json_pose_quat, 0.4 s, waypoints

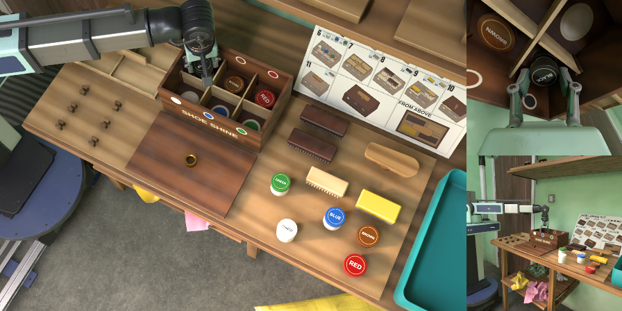R 575 398 72, -9 10 -99, -76 -66 0, 50. Base. Camera 988 -167 1236, -18 31 -93, 89 46 -2
{"arm": {"position": [0.575, 0.398, 0.072], "rotation": [0.029, -0.908, 0.414, 0.063], "gripper": 0.050}, "base": [0.000, 0.000, 0.000]}

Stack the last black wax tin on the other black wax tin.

{"arm": {"position": [0.575, 0.398, 0.060], "rotation": [0.026, -0.910, 0.410, 0.059], "gripper": 0.060}, "base": [0.000, -0.001, 0.000]}
